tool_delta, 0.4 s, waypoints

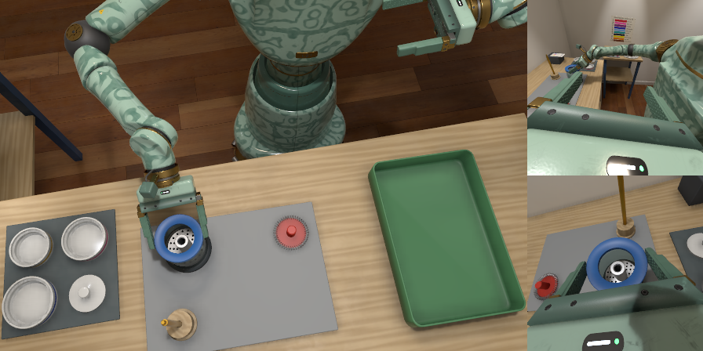R -180 872 190, 17 58 -79, -98 0 -22, 101. L 242 629 530, -98 17 -11, -9 13 99, 110. Camera 1001, 0 94 35, 100 0 0

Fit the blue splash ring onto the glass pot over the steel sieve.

R486501511500500500495 L500500500
